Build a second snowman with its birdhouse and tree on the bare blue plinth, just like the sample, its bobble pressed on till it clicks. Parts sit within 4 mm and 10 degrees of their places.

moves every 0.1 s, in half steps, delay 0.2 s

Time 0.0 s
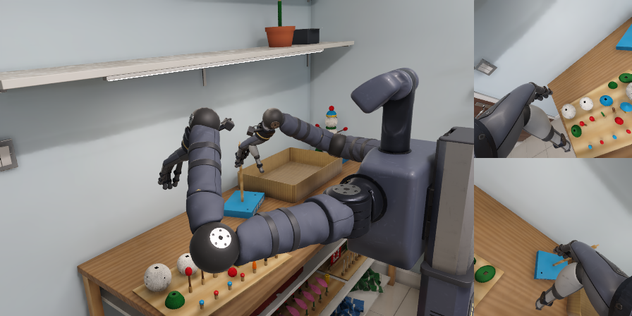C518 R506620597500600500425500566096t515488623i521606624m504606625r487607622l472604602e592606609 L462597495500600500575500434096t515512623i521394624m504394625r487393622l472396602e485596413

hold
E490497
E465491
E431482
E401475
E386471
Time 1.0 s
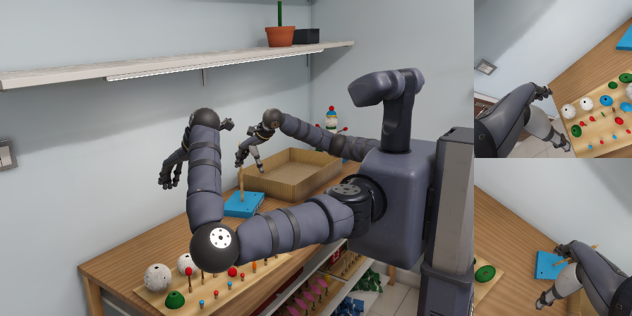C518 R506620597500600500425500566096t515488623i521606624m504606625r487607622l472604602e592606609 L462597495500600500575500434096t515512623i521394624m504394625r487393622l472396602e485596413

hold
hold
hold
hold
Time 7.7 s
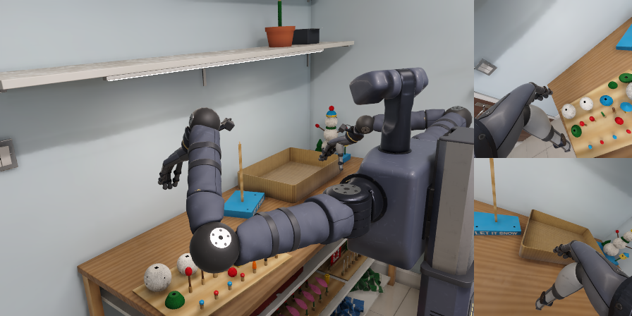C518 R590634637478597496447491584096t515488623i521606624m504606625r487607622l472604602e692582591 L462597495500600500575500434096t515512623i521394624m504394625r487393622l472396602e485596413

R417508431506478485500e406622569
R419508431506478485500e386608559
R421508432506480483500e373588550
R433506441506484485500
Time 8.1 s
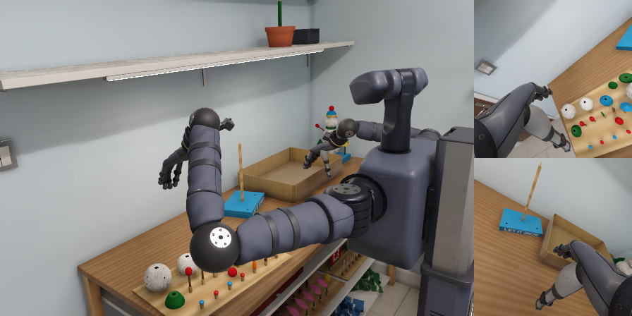C518 R573636623490599497433495574096t515488623i521606624m504606625r487607622l472604602e676605606 L462597495500600500575500434096t515512623i521394624m504394625r487393622l472396602e485596413

R451504456503488488500
R475502477502492494500
hold
hold
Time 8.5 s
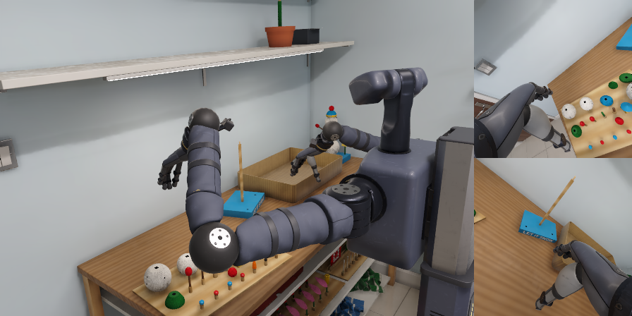C518 R560637611500600500425500566096t515488623i521606624m504606625r487607622l472604602e653619614 L461597495500600500575500434096t515512623i521394624m504394625r487393622l472396602e485596413

hold
hold
R500494500e502492501 L500492500e500494500
R500482500e500480500 L500480500e500482500
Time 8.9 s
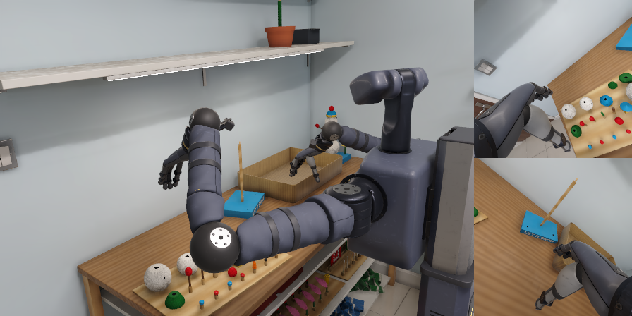C518 R560637611500600500425500566096t515488623i521606624m504606625r487607622l472604602e651620615 L462597495500600500575500434096t515512623i521394624m504394625r487393622l472396602e485596413

R500468500e500468500 L502468501e500468500
R500456500e500460500 L502458501e499460502
R500446500e498454501 L501448498e497454503
R500446500e498452501 L500446500e497452503
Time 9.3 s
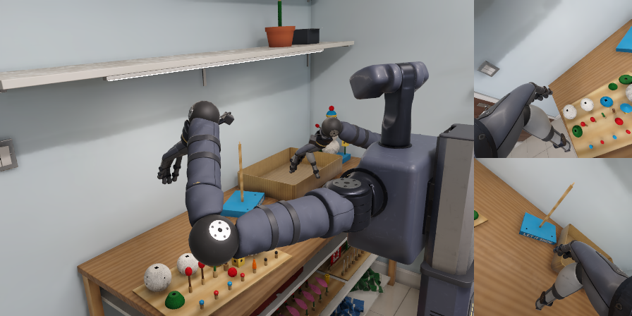C518 R560632611500600500425500566096t515488623i521606624m504606625r487607622l472604602e651616615 L462592495500600500575500434096t515512623i521394624m504394625r487393622l472396602e485592413

R501450498e499452502 L500448500e499452502
R501458498e500458500 L500458500e500458500
R500458500e500458500 L500458500e500458500
R500458500e500458500 L500458500e500456500
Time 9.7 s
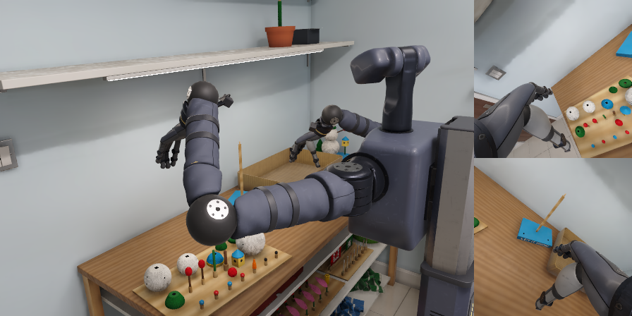C518 R560621611500600500425500566096t515488623i521606624m504606625r487607622l472604602e651605615 L462581495500600500575500434096t515512623i521394624m504394625r487393622l472396602e485582414

R500458500e502458501 L500458500e500458500
R502460501e502460499 L500460500e501460498
R500458500e502456501 L500456500e501456498
R500460500e500458500 L501458498e501458498
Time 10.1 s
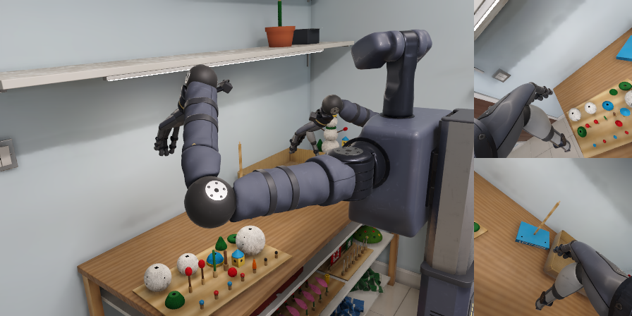C518 R560612611500600500425500566096t515488623i521606624m504606625r487607622l472604602e651596615 L462572495500600500575500434096t515512623i521394624m504394625r487393622l472396602e485573414

R500458500e500460500 L501460498e500460500
R500462500e502460499 L500462500e501460498
R500470500e505460497 L500470500e504460493
R500482500e504474499 L500482500e503474495
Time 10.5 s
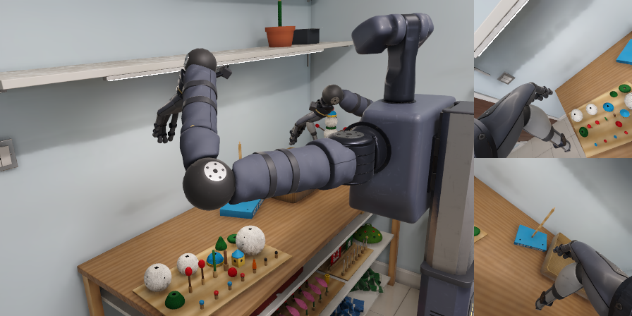C518 R560603611500600500425500566096t515488623i521606624m504606625r487607622l472604602e651587615 L462563495500600500575500434096t515512623i521394624m504394625r487393622l472396602e485564414

hold
hold
hold
R500498500
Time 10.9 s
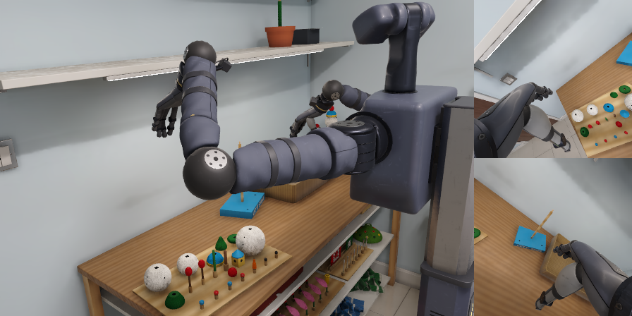C518 R560600611500600500425500566096t515488623i521606624m504606625r487607622l472604602e651582615 L462560494500600500575500434096t515512623i521394624m504394625r487393622l472396602e485558413

hold
B502500504
B508500516
B515500530
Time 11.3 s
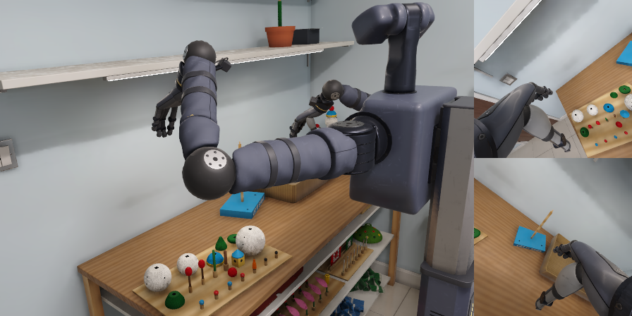C518 R560600611500600500425500566096t515488623i521606624m504606625r487607622l472604602e651582615 L462560495500600500575500434096t515512623i521394624m504394625r487393622l472396602e485558413

L494502500 B517501534
L492504500 B512500525
B505500511
L511494500 B501500508
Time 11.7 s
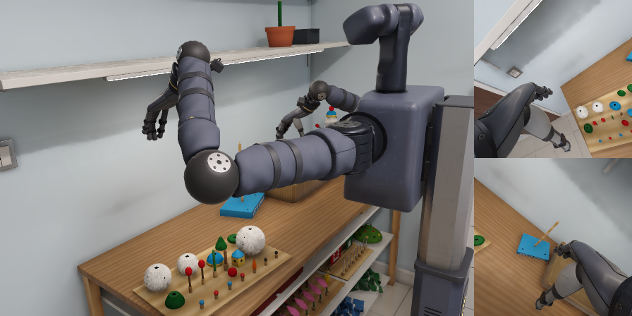C518 R545600611500600500420500560096t515488623i521606624m504606625r487607622l472604602e638582621 L456560487500600500581500441096t515512623i521394624m504394625r487393622l472396602e486558408

L513492500 B499500517
L503498499 B499500528
B500500538
R493500497 L493504495 B501500547
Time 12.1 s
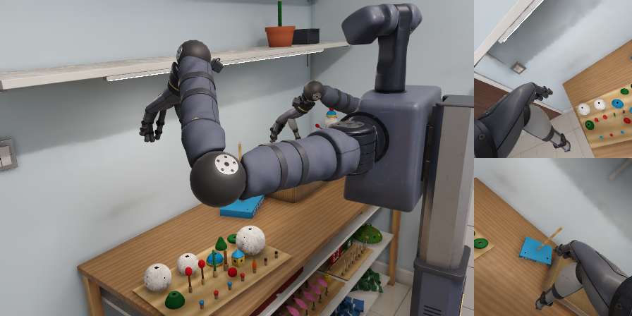C518 R541600609499600500417499556096t515488623i521606624m504606625r487607622l472604602e631582623 L457559481500600500583500444096t515512623i521394624m504394625r487393622l472396602e489558404

R497500497 B500500556
R501498498 B500500562
B500500568
L501500498 B500500573
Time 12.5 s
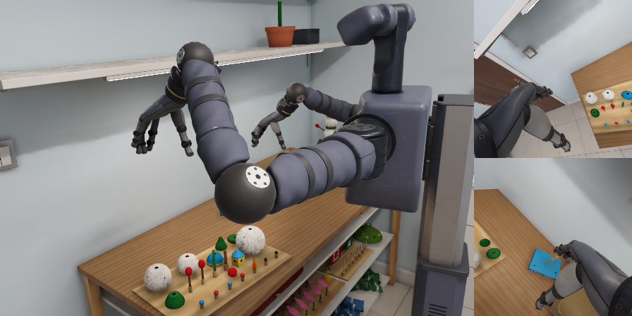C518 R522600598500600500410500543096t515488623i521606624m504606625r487607622l472604602e613582625 L459560459500600500590500457096t515512623i521394624m504394625r487393622l472396602e501558389

B500500577
L500500497 B500500580
R501500498 B500500581
B500500581
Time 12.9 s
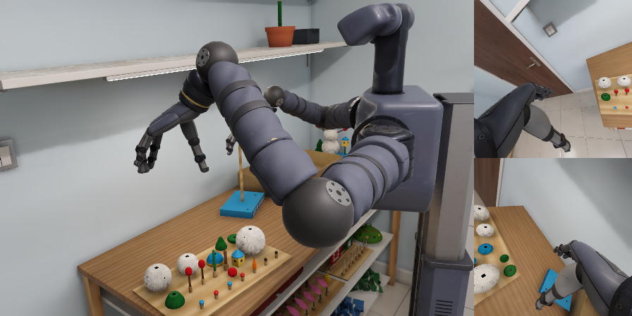C518 R500600577500600500403500522096t515488623i521606624m504606625r487607622l472604602e583582624 L468560428500600500597500478096t515512623i521394624m504394625r487393622l472396602e525558369

B500500580
R500500500 B500500578
B500500574
B500500568
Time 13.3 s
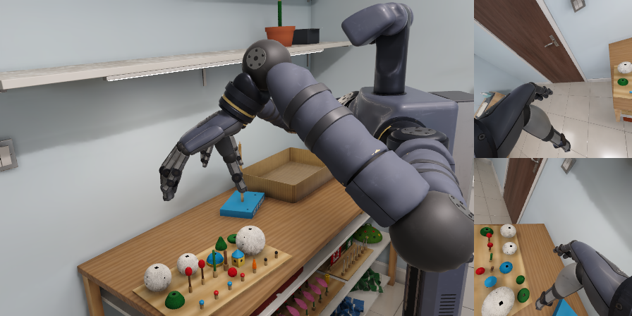C518 R481600550500600500400500498096t515488623i521606624m504606625r487607622l472604602e550582615 L487560397500600500600500502096t515512623i521394624m504394625r487393622l472396602e556558354

B500500562
B500500555
B500500547
R501500502 L499500503 B500500538
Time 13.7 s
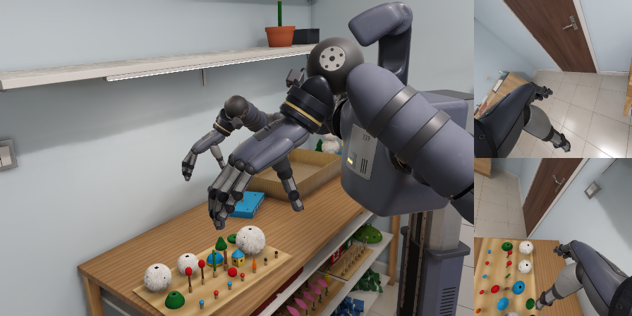C518 R471600524500600500402500479096t515488623i521606624m504606625r487607622l472604602e525582601 L507560376500600500598500522096t515512623i521394624m504394625r487393622l472396602e584558347

B500500528
R499500504 L499500503 B500500519
hold
R499500504 L497498503
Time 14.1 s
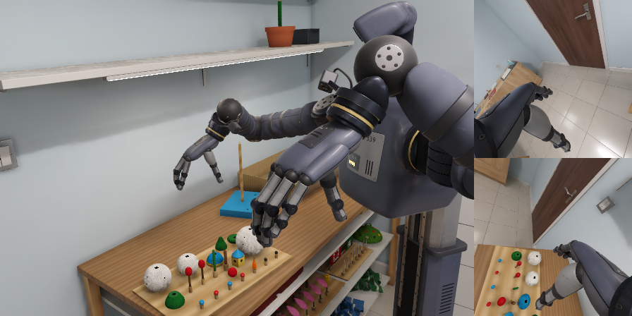C518 R468600510500600500405500468096t515488623i521606624m504606625r487607622l472604602e512582591 L519560366500600500595500532096t515512623i521394624m504394625r487393622l472396602e601558346

hold
hold
hold
hold
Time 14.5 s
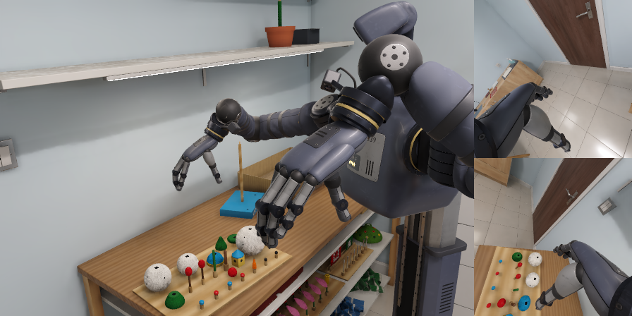C518 R468600510500600500405500468096t515488623i521606624m504606625r487607622l472604602e511582590 L520560366500600500595500533096t515512623i521394624m504394625r487393622l472396602e602558346

Ri500501500
Rt500495498i500507497m500503498r500501499
Rt498487494i500516491m500511494r500507496l500503498
Rt499481489i500520487m500518488r500514492l499509493
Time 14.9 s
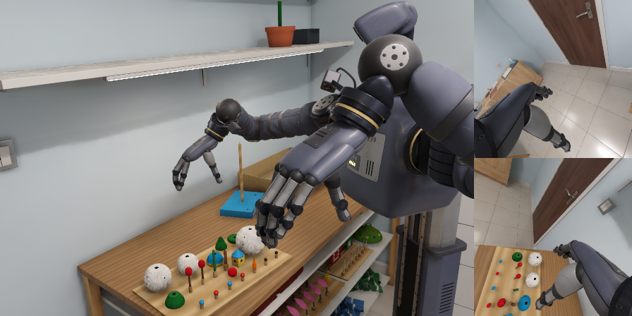C518 R468600510500600500405500468096t515488623i521606624m504606625r487607622l472604602e511582591 L520560366500600500595500533096t515512623i521394624m504394625r487393622l472396602e602558346

Rt501481486i500518486m500518486r500515490l498517486
Rt500489489m500512490r500515488l498517484
Rt500495494i500505494m500507495
Rt500499498m500503498r500507494
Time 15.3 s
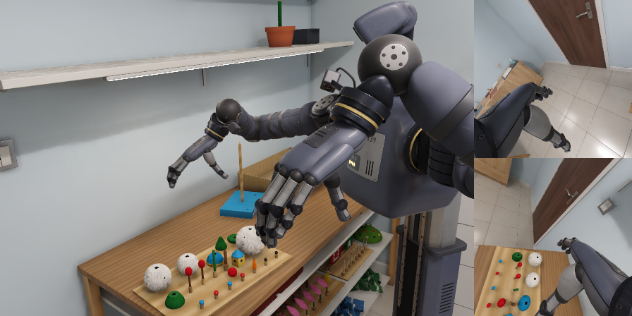C518 R468600510500600500405500468096t515466610i521627611m504626611r487622612l471616593e511582591 L520560366500600500595500532096t515512623i521394624m504394625r487393622l472396602e602558346

Rl499503496
R506500498501496498500t500505505i500492507m500493506r500493506l502493507
R524504496508488492500t500512510i500488510m500488510r500488510l502488511
R538508494514480484500i500488510m500488510r500488509l501490509
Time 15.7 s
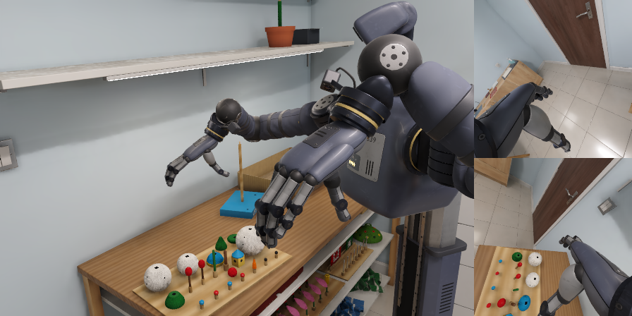C518 R468600510500600500405500467096t515464607i521629607m504630609r487630605l470622587e511582591 L520560366500600500595500532096t515512623i521394624m504394625r487393622l472396602e602558346

R540512493517476481500t500509506i500491506m500489508r500489508
R536520496515474479500t500505503i500493504m500494504r500495503
R528528505514472477500t500504502m500496502r500496503
R520534513513472478500t500504502
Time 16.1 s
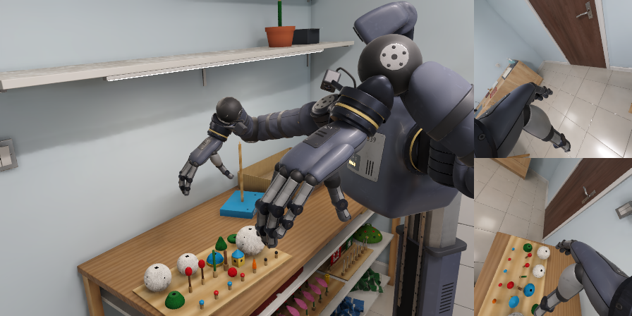C518 R476602509510599511412514454096t515477617i521615619m504615621r487615617l472608599e509582588 L520560366500600500595500533096t515512623i521394624m504394625r487393622l472396602e602558346

R513538517511472478500t500502501i500496502m500497501r500499501
R512542520509470479500t500494496i500500501m500499500
R512542520507470479500t500501500i500501500
R512542520505470480500t500502501l499503498
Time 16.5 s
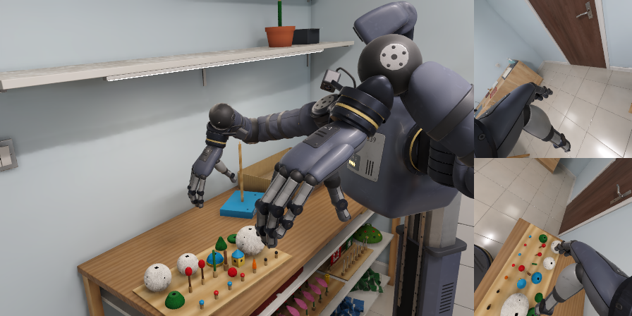C518 R480609512523595523427532439096t515481619i521611621m504612622r487613619l472608600e509583588 L520560366500600500595500532096t515512623i521394624m504394625r487393622l472396602e602558346

R514540521502470479500t501504502
R513540523500470479500
R509542525499470480500t500501500l500499500
R502544531496470478500t499500500l500499500
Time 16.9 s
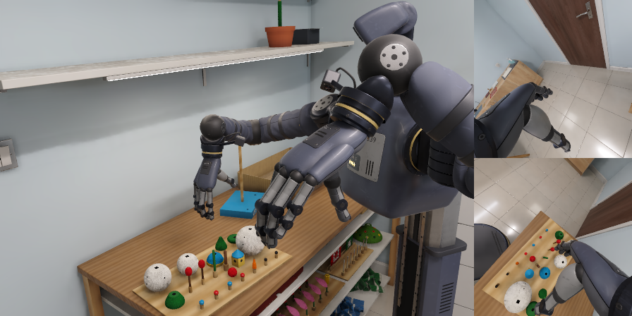C518 R484618517531589532449544426096t515482620i521612621m504612622r487613619l472611598e511585590 L520560366500600500595500532096t515512623i521394624m504394625r487393622l472396602e602558346

R486546541494470479500
R473544547493472481500t500499500l500501500
R474538540492478488500
R482526526495486491500
